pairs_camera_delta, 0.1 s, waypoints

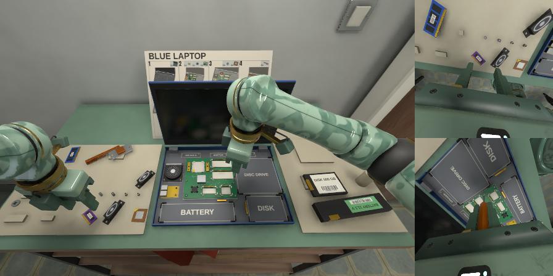R 79 71 478, -1 67 74, -34 69 -63, 16. L -300 159 434, 0 68 73, 100 2 -3, 47. Base. Head -1 47. Camera 508, 0 -68 -73

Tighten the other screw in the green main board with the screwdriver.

R: position x=+0 y=+3 z=+2 rotation rx=+0.2 ry=-0.1 rz=+0.1 grip=-6 | L: position x=+0 y=+0 z=+0 | base forward=+0 left=+0 turn_left=+0.0 | head pan=-1.0 tilt=+0.5
